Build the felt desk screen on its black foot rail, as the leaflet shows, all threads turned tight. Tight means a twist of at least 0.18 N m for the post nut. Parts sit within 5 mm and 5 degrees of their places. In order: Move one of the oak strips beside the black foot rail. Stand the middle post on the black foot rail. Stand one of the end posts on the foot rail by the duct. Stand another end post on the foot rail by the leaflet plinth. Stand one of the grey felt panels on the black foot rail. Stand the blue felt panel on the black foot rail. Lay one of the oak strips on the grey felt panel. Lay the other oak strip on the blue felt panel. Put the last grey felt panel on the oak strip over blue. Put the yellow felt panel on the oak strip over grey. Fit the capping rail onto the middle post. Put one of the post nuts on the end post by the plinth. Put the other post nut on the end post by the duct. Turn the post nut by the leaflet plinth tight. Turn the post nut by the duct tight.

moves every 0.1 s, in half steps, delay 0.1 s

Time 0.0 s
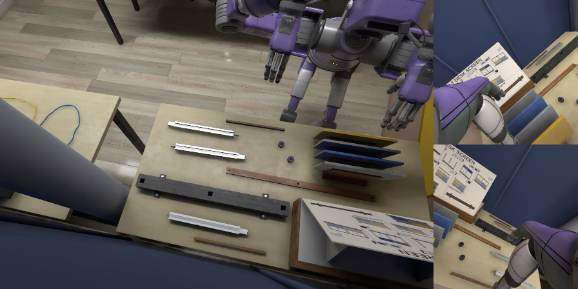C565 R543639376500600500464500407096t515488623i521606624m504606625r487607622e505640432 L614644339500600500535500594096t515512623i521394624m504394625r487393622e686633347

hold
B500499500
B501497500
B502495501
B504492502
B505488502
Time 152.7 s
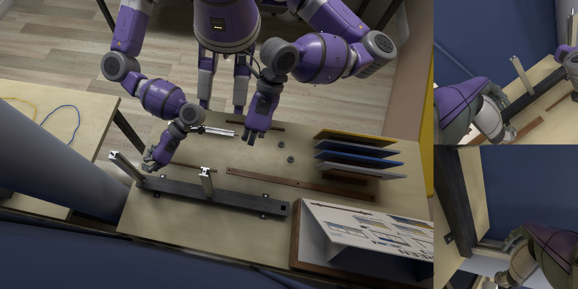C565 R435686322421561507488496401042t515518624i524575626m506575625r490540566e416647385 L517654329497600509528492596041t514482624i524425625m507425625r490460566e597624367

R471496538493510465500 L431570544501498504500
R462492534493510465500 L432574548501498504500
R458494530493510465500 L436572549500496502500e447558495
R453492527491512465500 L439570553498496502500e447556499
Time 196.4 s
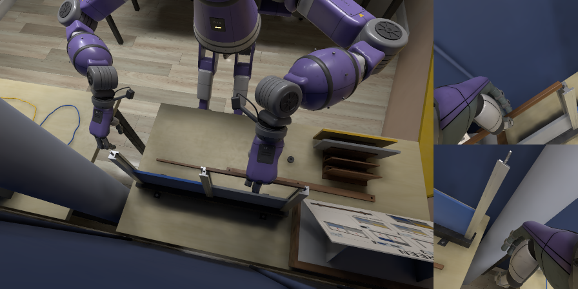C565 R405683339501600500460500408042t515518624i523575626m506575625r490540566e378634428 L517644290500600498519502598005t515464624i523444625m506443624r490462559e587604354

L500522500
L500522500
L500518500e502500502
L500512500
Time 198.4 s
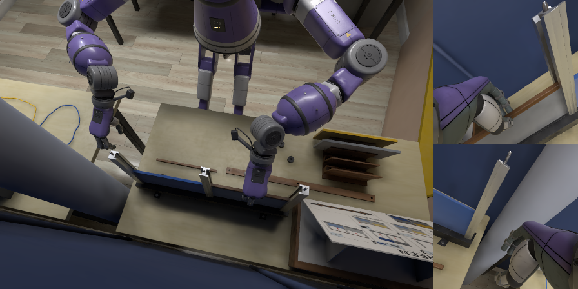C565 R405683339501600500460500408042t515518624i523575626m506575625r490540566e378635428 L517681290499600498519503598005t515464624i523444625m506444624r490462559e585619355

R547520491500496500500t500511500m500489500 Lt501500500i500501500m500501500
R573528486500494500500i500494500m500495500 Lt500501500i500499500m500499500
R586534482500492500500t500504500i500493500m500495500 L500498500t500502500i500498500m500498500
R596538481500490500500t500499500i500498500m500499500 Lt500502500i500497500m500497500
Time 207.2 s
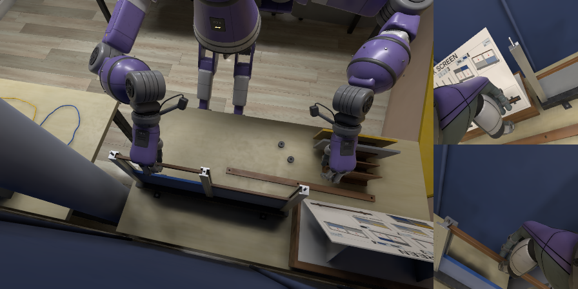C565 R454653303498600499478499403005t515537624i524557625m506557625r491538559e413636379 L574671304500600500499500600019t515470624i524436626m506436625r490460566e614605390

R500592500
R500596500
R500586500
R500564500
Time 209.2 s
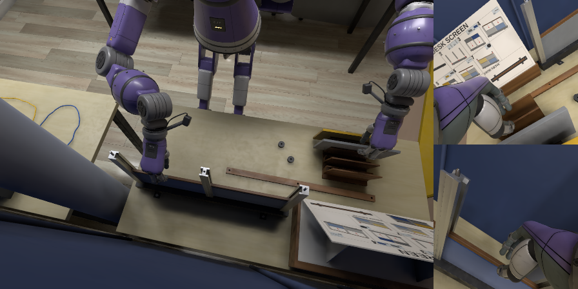C565 R452674306499600499476498403019t515530624i524563625m507564625r491539563e411646387 L611678326501600510517490598019t515470624i524436626m506436625r490460566e620598413

R449524570500508500500r500501502 L509518509502504498500
R447536572502508500500
R445544572502510500500
R445548570502510500500
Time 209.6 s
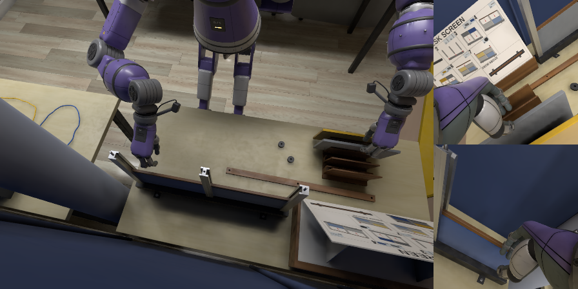C565 R442677320499600498471498404019t515530624i524564625m507564625r491540566e400648399 L614681328503599511520489597019t515470624i524436626m506436625r490460566e620598413

R445550568502510500500
R445550566502508500500
R446550564502508500500
R452546559502508500500
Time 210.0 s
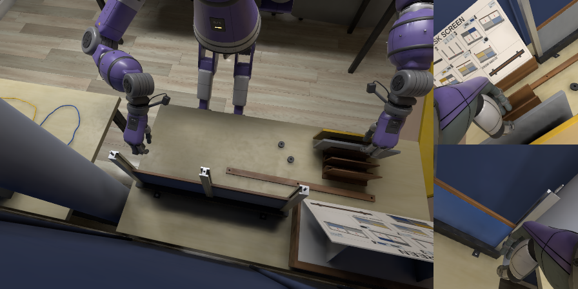C565 R430687335499600499464499407019t515530624i524564625m507564625r491540566e391650416 L614681328503599511520489597019t515470624i524436626m506436625r490460566e620598413

R464536547502506500500e473482550
R474526534502504500500 L500502500
R486512518
hold
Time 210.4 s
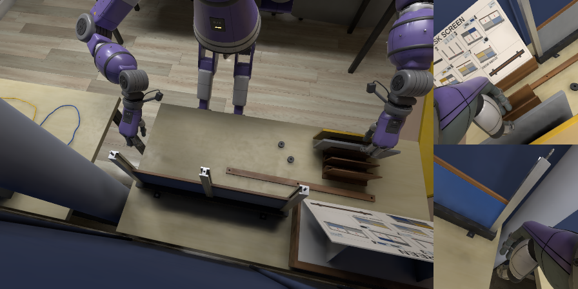C565 R422695345500600500460500408019t515530624i524564625m507564625r491540566e385647428 L614681328503599511520489597019t515470624i524436626m506436625r490460566e620598413

R500500500
hold
hold
hold
L501514504
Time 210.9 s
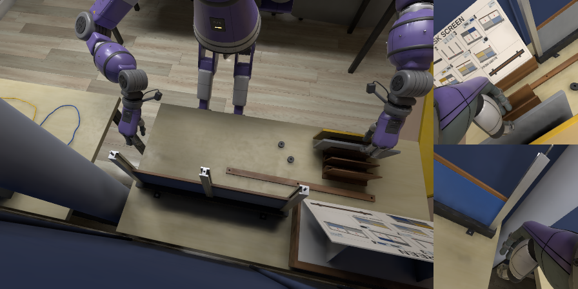C565 R421696346500600500460500408019t515530624i524564625m507564625r491540566e384646428 L614681328503599511520489597019t515470624i524436626m506436625r490460566e620598413

L503528508500500502500
L503538510
L503538510
L501534508
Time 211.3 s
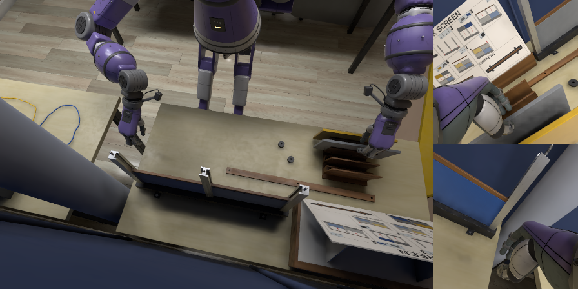C565 R421696346500600500460500408019t515530624i524564625m507564625r491540566e385646428 L615687330502599511520489597019t515470624i524436626m506436625r490460566e620598412

L501526506
L501514504
hold
hold
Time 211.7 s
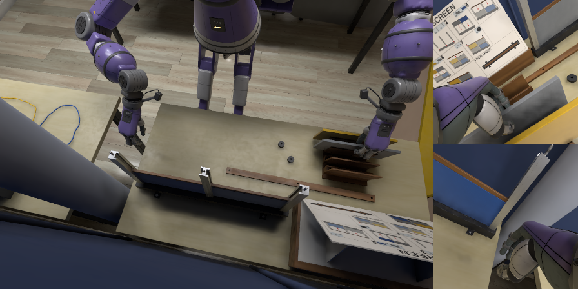C565 R421696346500600500460500408019t515530624i524564625m507564625r491540566e385646428 L615692331502599511520489597019t515470624i524436626m506436625r490460566e619599410

hold
Lt500496501i500506500m500505500
hold
Lt500495500i500507499m500505500
Lt500494500i500505500m500505500
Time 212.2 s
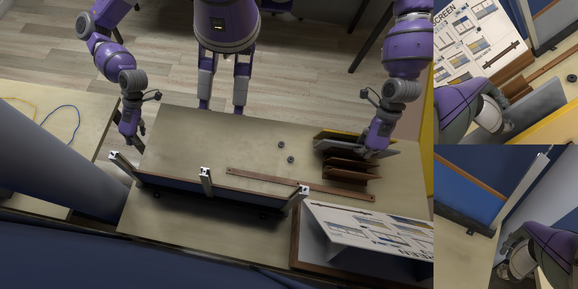C565 R421696346500600500460500408019t515530624i524564625m507564625r491540566e385646428 L615691331502599511520489597012t515467625i524441626m506440625r490460566e619599410

Lt501490497i499505498m500504498
Lt502481493i498509497m499508496r500500498
Lt503476489i497512494m499510494r500500497
Lt502481492i498511496m499509496
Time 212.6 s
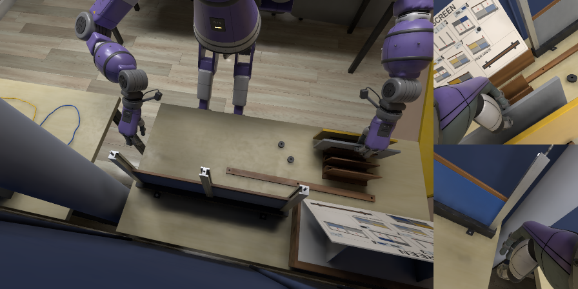C565 R421696346500600500460500408019t515530624i524564625m507564625r491540566e385646428 L615691331502599511520489597003t515462624i523444625m506443625r490460565e619599410

L500490498i498512496r500500497
L499472494t502481493i498512496m499510496r500500497
L498450488m500509496
L498430484t502483493i498510496m500508496r500500497
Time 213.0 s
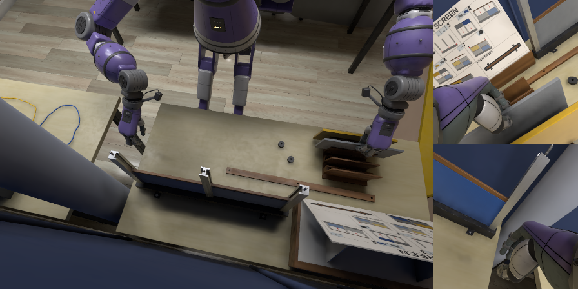C565 R421696346500600500460500408019t515530624i524564625m507564625r491540566e385646428 L615688330502599511520489597002t515462624i523445625m505444624r490460561e620599411

L492418483498500500500t502485494i499508497m500506497
L485414482t502488495i500507497m500504498r500499497e501496520
L467418480498500500500t501489496i500506497
L441422480496500501500t501490497i499506498
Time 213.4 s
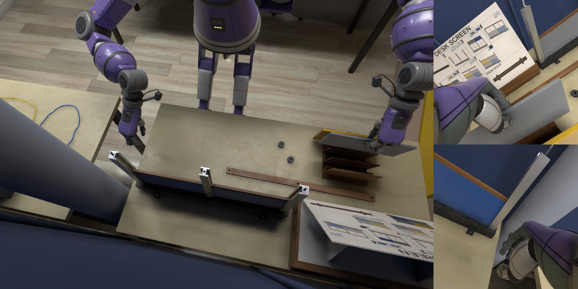C565 R421696346500600500460500408019t515530624i524564625m507564625r491540566e385646428 L613671326502600510520490598003t515462624i524445625m506444625r490460558e620597415

L419432481t501488496m499505498r500499499
L407440483498500500500t502486495m499506497
L401446482496502503500i498507497r500499499
L397452482r499499499
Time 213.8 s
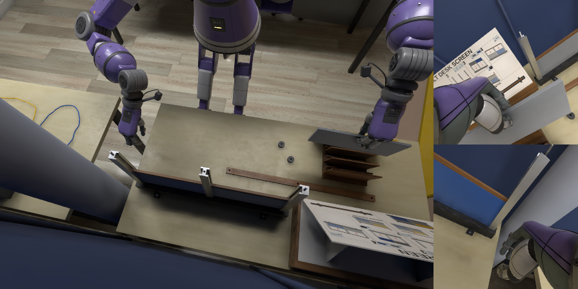C565 R421696346500600500460500408019t515530624i524564625m507564625r491540566e384646428 L595656322502600507520492598003t514463624i524445625m506444625r490458557e620596414

L399456484498500502500t502487496i499507497m500506498r499499499
L397458484496500501500
L397458484496500501500t502486495i499508497r500499500
L395458484
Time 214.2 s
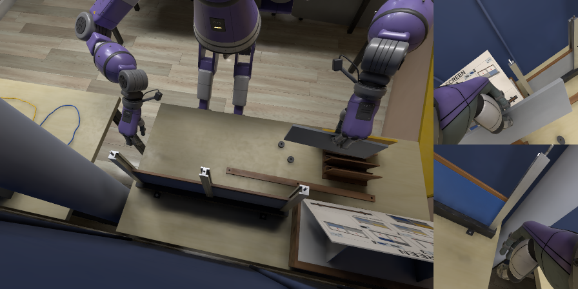C565 R421696346500600500460500408019t515530624i524564625m507564625r491540566e384647428 L573647319501600505520495598003t515463624i524445625m507444625r489457556e619598405

L393460487496500503500t502487496i498506498
L395462486t502489496m499505497
L395462486496500501500t502490497m499505498e461510409
L393462485496502501500t501490497i499506498m499504498
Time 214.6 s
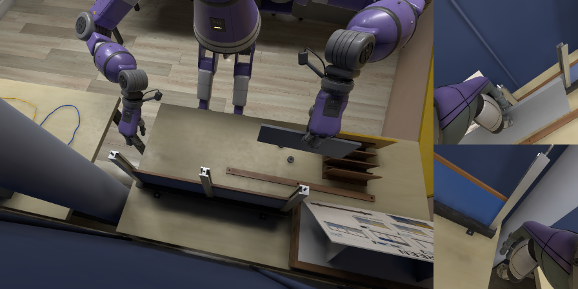C565 R421696346500600500460500408019t515530624i524564625m507564625r491540566e384647428 L551639316500600503520497598003t515463624i523445625m506444625r490457556e614602389

L395464486496502501500t501490497
L393466487496500503500
L391466487t501490497i499505498
L391466487496500501500t501491497
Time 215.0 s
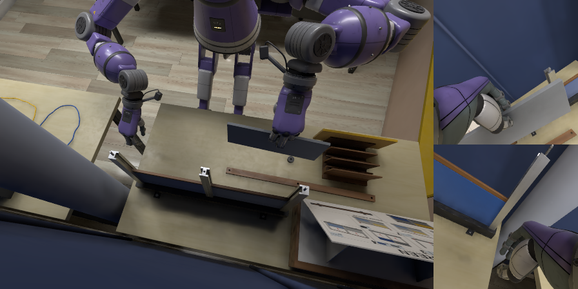C565 R421696346500600500460500408019t515530624i524564625m507564625r491540566e384647428 L528631313499600500520501598003t515463624i524445625m506444625r490457556e603603369

L393468487496500501500
L391470487496500501500e408480432
L393472487496500501500
L393472489496502501500
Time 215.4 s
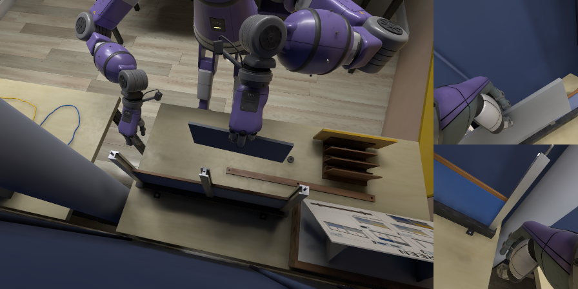C565 R421696346500600500460500408019t515530624i524564625m507564625r491540566e384647428 L505624310499600497520503598003t514463624i524445625m506444625r490457556e584601352

L391474489494502501500t502489496
L389472487
L389474487496500501500e393474474
L389478487496500503500t502488497i499506498m500505498e397472484
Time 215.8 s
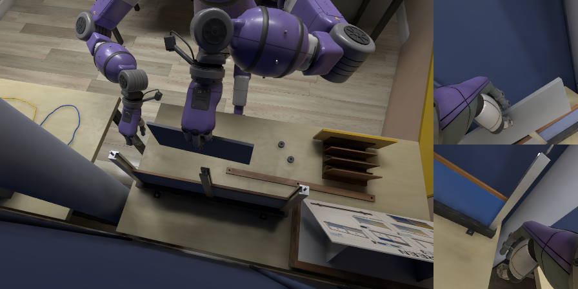C565 R421696346500600500460500408019t515530624i524564625m507564625r491540566e384647428 L482618307499600495521505598003t515463624i524445625m506444625r490457556e562596343

L391482489494500503500t502487496i499507498
L398490490494500501500
L416498490494500501500t501488496
R500500500 L438512492494500503500t501491497i498506498m500504498
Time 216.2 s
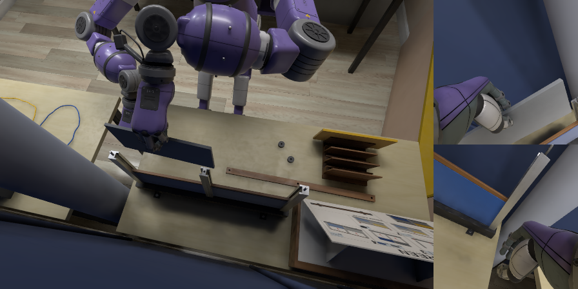C565 R421696346500600500460500408019t515530624i524564625m507564625r491540566e385646428 L460615305499600492520508598003t515463624i524445626m506444625r490457556e540592341

L467516496t501492498i499505498m500503499
L490510499t501494498i499504498m500502499
L500502500498500500500t501495498r500501501
Li499502499r500501502
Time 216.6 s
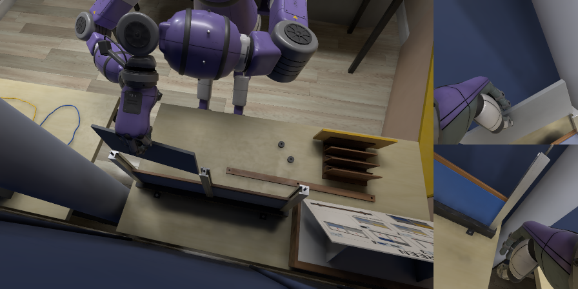C565 R421696346500600500460500408019t515530624i524564625m507564625r491540566e385646428 L454618304498599490520511597004t515464624i524445625m507443625r490457556e532593341

hold
Lr500504501
Li499503499
Lr501504501
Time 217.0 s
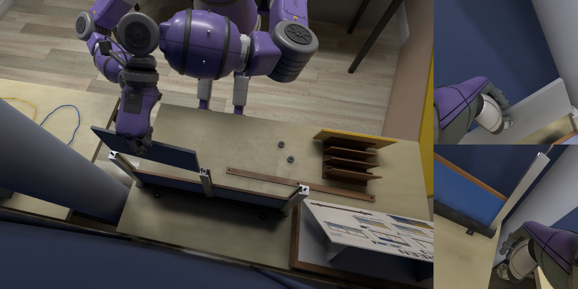C565 R421696346500600500460500408019t515530624i524564625m507564625r491540566e384646428 L454618304498599489520511597005t515464624i524445625m507443625r490460558e533593341

hold
Lt501494499
hold
hold
hold
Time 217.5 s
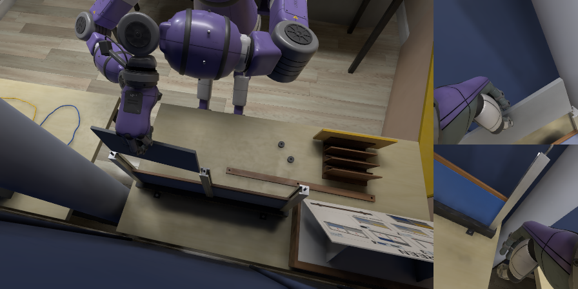C565 R421696346500600500460500408019t515530624i524564625m507564625r491540566e384646428 L454618304498599489520511597005t515464624i523445625m507443625r491462559e533593341

hold
hold
L498506498504494499500
L497514496508490497500
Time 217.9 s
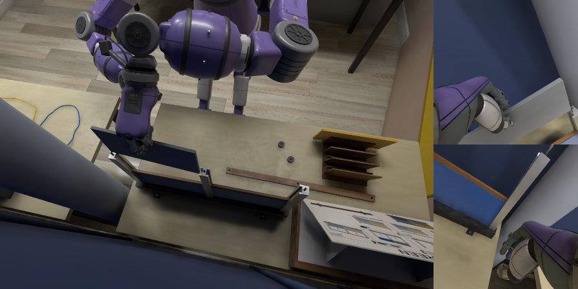C565 R421696346500600500460500408019t515530624i524564625m507564625r491540566e384646428 L454618304498599489520511597005t515464625i523445625m507443625r491462559e533593341

L497520496508492497500
L500522498506494497500
L500524498504496499500
L500524500
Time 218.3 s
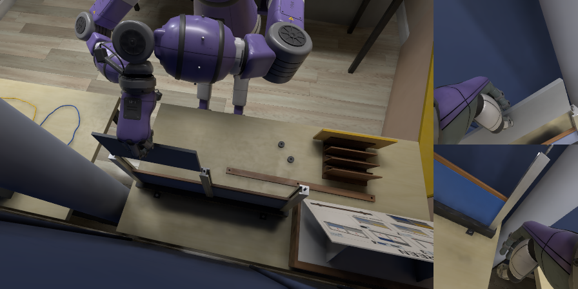C565 R421696346500600500460500408019t515530624i524564625m507564625r491540566e384646428 L453621303500600494515506599005t515464625i523445625m507443625r491462559e530594341

L500524500
L500522500e504504499
L500514500
hold
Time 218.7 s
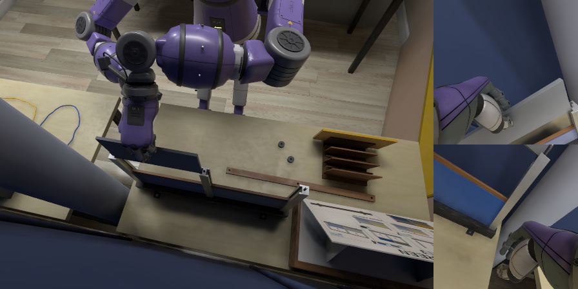C565 R421696346500600500460500408019t515530624i524564625m507564625r491540566e385646428 L453627303500600495514505599005t515464625i523445625m507443625r491462559e530596341

hold
hold
L500524500
L500550500
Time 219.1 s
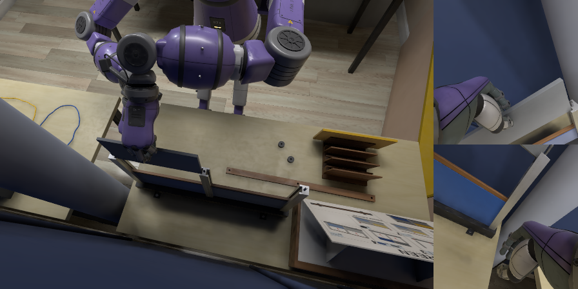C565 R421696346500600500460500408019t515530624i524564625m507564625r491540566e385646428 L453627303500600495514505599005t515464625i523445625m507443625r491462559e530596341

L500574500
L500586500
L500584500
L500578502e504536501
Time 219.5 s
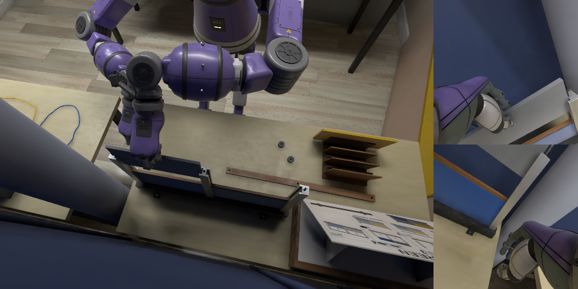C565 R421696346500600500460500408019t515530624i524564625m507564625r491540566e385646428 L453641303500600495514505599005t515464625i523445625m507443625r491462559e532604341

L500558502
L500538500
L500520500
hold
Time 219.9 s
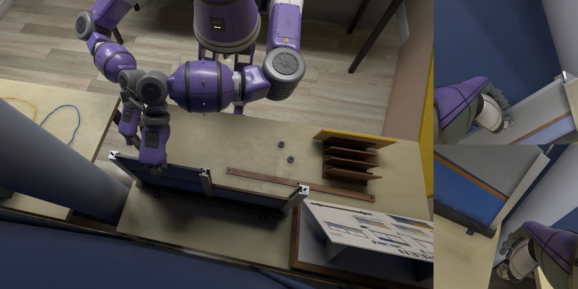C565 R421696346500600500460500408019t515530624i524564625m507564625r491540566e385646428 L453654303500600495514505599005t515464625i523445625m507443625r491462559e532611341

hold
L500500500t501496499i500502499m500502499
L500498500t500499500i500501500m500501500
Lt500501500i500499500m500499500
Lt500501500i500499500m500498500
Lt500502500i500498500m500498500
L500494500t500502500i500497500m500497500
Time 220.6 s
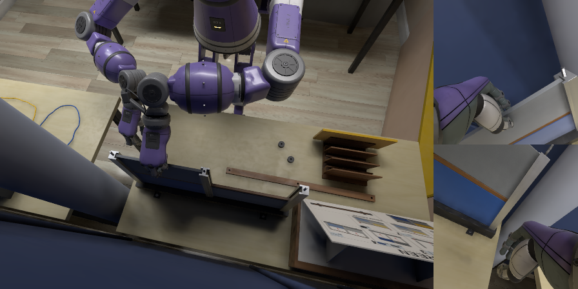C565 R421696346500600500460500408019t515530624i524564625m507564625r491540566e385646428 L453655303500600495514505599007t514465625i524443625m507442625r491462559e532611341

L500474500t500505500i500494500m500495500r500500501
L502454500i500494500m500495500r500499504
L512446502502502500500i500495500r500498506
L531456506t501502500
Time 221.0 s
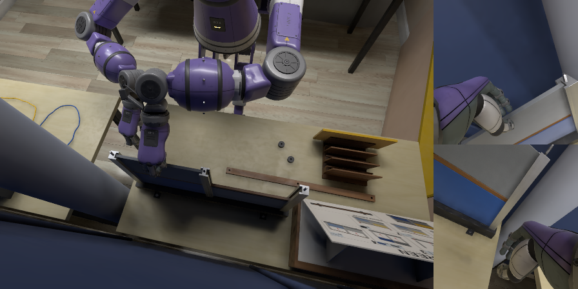C565 R421696346500600500460500408019t515530624i524564625m507564625r491540566e385646428 L454650303500600495514505599016t514469625i524438625m507437625r491462560e532609341

L562470510504502499500r500498504e560482494
L587484514e587490498
L603498518504500499500e600502504
L610504519504500499500e609506513
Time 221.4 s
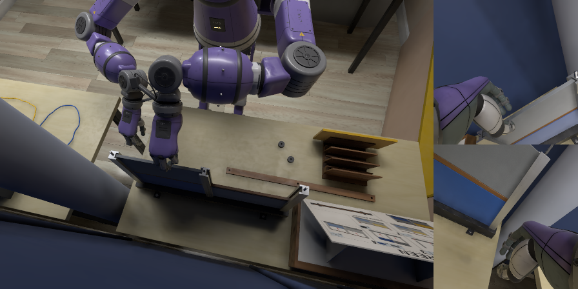C565 R421696346500600500460500408019t515530624i524564625m507564625r491540566e384646428 L465643305500600497516503599020t515471625i524436625m507436625r491460566e544605340

L612512521504502499500e608510521
L614510520504502499500e611508531
L614516520e607508540
L610516521504500499500e604504548
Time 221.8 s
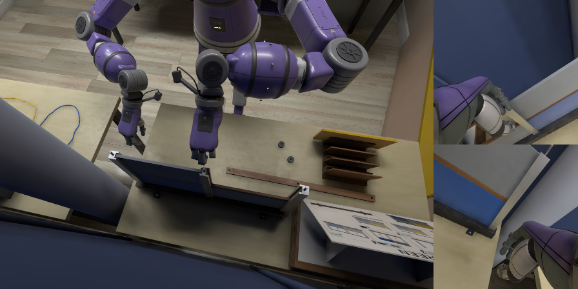C565 R421696346500600500460500408019t515530624i524564625m507564625r491540566e384647428 L488644310500600499516501599020t515471625i524436625m507436625r491460566e567607345

L610518523506502499500
L610520523
L612522521504500497500
L610522521504500497500
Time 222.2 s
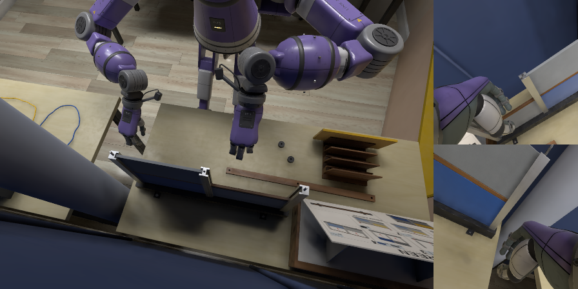C565 R421696346500600500460500408019t515530624i524564625m507564625r491540566e384646428 L512648314500600501517499598020t515471625i524436625m507436625r491460566e590608357

L610522523504502499500
L606522524504502499500
L608524523504500499500
L608526521504500499500
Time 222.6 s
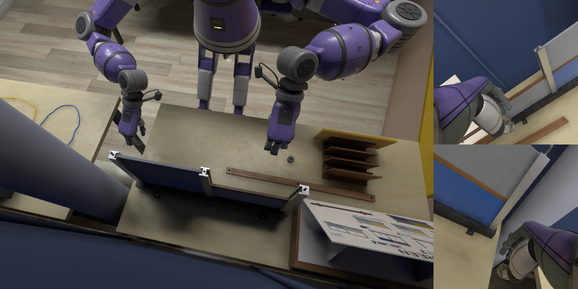C565 R421696346500600500460500408019t515530624i524564625m507564625r491540566e384646428 L535653319501600503518497598020t515471625i524436625m507436625r491460566e607607376

L608526523
L608526523502500500500
L610528523502500500500
L606528524504502499500e518476584
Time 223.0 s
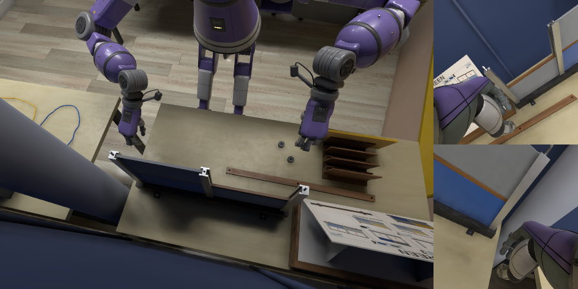C565 R421696346500600500460500408019t515530624i524564625m507564625r491540566e384646428 L558658324501600505518495598020t515471625i524436625m507436625r491460566e617601397

L604528524e510482575
L606530524502500500500
L607532526
L606532524502500500500
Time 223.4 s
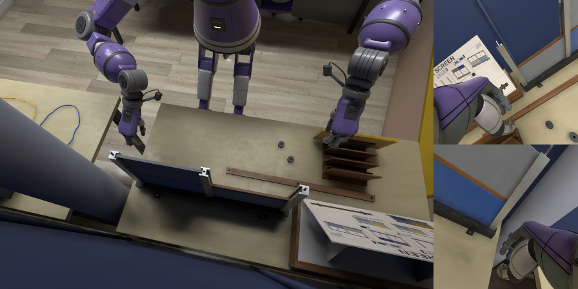C565 R421696346500600500460500408019t515530624i524564625m507564625r491540566e385646428 L581664330501600507519493598020t515471625i524436625m507436625r491460566e620596414

L607536526504500497500
L603540526e500496526
L596546525e500508516
L586550524502502500500
